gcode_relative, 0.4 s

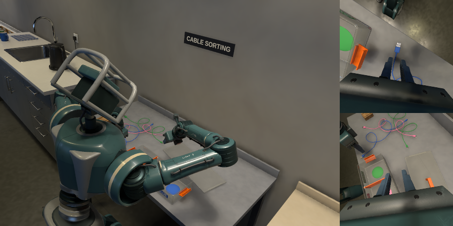R 460 24 170, 16 63 -76, 97 -25 1, 31. L 327 289 49, 0 0 -100, -30 95 0, 22. Base. Camera -323 -706 917, 64 60 -48, 71 -70 7

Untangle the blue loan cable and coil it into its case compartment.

T2 G91 G1 X1.9 Y0.1 Z-26.3
